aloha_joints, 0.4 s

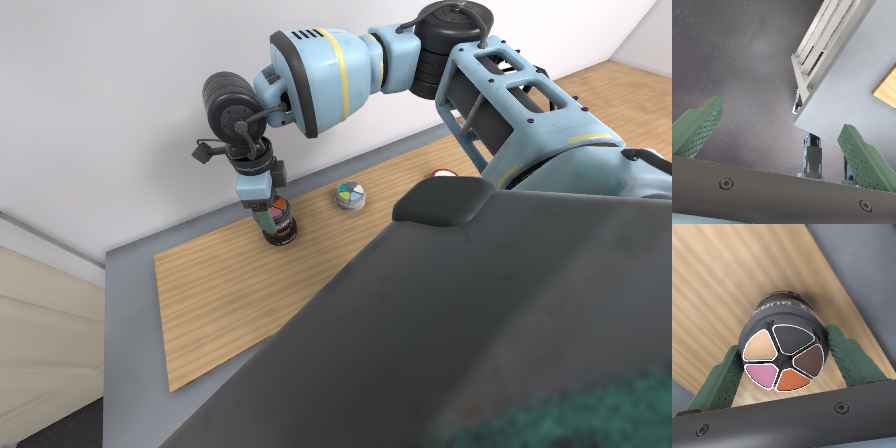R joints 130 40 -100 110 -85 84 -160, 480 -170 892, 0 0 -100, 75 -66 0, 77. L joints 6 114 39 132 115 -85 53, 360 318 998, -1 0 -100, 0 -100 0, 110. Torso joints 360. Base. Head -46 54. Camera 181 -52 1251, 41 -42 -81, -72 -70 0
[0.111, 1.990, 0.682, 2.297, 2.010, -1.483, 0.930, 1.00, 2.267, 0.701, -1.751, 1.921, -1.477, 1.462, -2.793, 0.70, 0.360, 0.000, 0.000, 0.000, -0.800, 0.949]

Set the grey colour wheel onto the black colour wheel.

[0.112, 1.990, 0.682, 2.297, 2.010, -1.483, 0.930, 1.00, 2.220, 0.707, -1.771, 1.930, -1.527, 1.427, -2.795, 0.62, 0.360, 0.000, 0.000, 0.000, -0.799, 0.948]
